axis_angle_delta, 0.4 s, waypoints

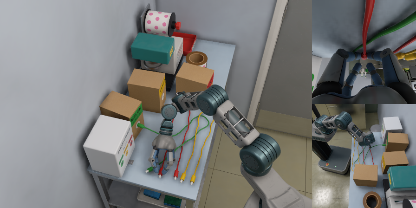R 563 74 808, -28 69 -67, -84 18 52, 28, tips 0 -23 157, 25 0 157, 0 24 157, -24 0 157. Camera 108 650 2089, 41 -52 -75, -82 -57 -5

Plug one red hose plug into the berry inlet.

position: 0.0 0.1 -0.3; rotation: -0.34 0.94 -0.06 0.2; gripper: 0.0; thumb: 0.0 3.3 -2.2; index: -4.7 0.0 -3.7; middle: 0.0 -4.5 -3.3; ring: 4.5 0.0 -3.3
